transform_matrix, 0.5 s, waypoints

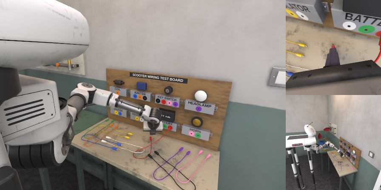R 830 -39 58, 50 28 -82, 48 -88 0, 0. Base. Camera 84 -361 563, 84 44 -30, 47 -88 3
matrix: 0.720 0.480 0.502 0.830 0.392 -0.877 0.277 -0.039 0.573 -0.003 -0.819 0.058; gripper: 0.000
base: 0.000 0.000 0.000

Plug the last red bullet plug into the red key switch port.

matrix: 0.720 0.477 0.504 0.833 0.390 -0.879 0.276 -0.037 0.575 -0.002 -0.818 0.049
